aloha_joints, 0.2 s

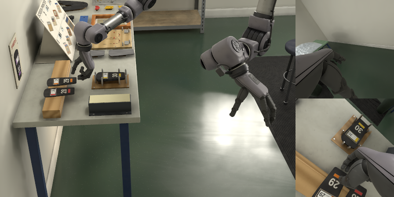R joints -3 28 78 26 -73 -139, 365 -539 73, 47 -48 -74, -52 53 -67, 20, tips 15 29 124, 22 65 126, 5 65 126, -11 40 66, -27 38 60. L joints 10 -2 94 -43 -98 96, 463 377 257, 19 7 -98, 18 -98 -4, 96, tips 15 12 123, 26 -105 124, 5 -106 125, -16 -106 122, -40 -102 103. Torso joints 666. Base. Camera 1572 876 1040, -66 -54 -52, -63 78 -1
[0.183, -0.033, 1.636, -0.748, -1.709, 1.669, 1.00, 0.015, 0.012, 0.123, 0.026, -0.105, 0.124, 0.005, -0.106, 0.125, -0.016, -0.106, 0.122, -0.040, -0.102, 0.103, -0.058, 0.490, 1.365, 0.448, -1.266, -2.433, 0.21, 0.015, 0.029, 0.124, 0.022, 0.065, 0.126, 0.005, 0.065, 0.126, -0.011, 0.040, 0.066, -0.027, 0.038, 0.060, 0.666, 0.000, 0.000, 0.000]

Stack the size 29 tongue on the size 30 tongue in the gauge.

[0.183, -0.033, 1.636, -0.747, -1.710, 1.668, 1.00, 0.015, 0.012, 0.123, 0.026, -0.105, 0.124, 0.005, -0.106, 0.125, -0.016, -0.106, 0.122, -0.040, -0.102, 0.103, -0.057, 0.486, 1.361, 0.442, -1.261, -2.434, 0.21, 0.015, 0.029, 0.124, 0.022, 0.065, 0.126, 0.005, 0.065, 0.125, -0.011, 0.040, 0.067, -0.027, 0.037, 0.059, 0.666, 0.000, 0.000, 0.000]
